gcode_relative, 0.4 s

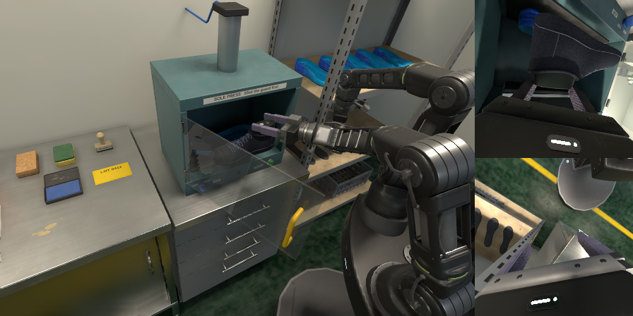R 273 -399 107, 0 0 -100, 0 100 0, 110. L 541 -220 233, 94 -30 -18, 31 95 1, 75. Camera 459 561 740, 14 -74 -66, -96 -26 8

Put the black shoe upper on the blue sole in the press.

T2 G91 G1 X54.9 Y-54.9 Z-5.3 A0.0 B0.0 C0.0 S66.4
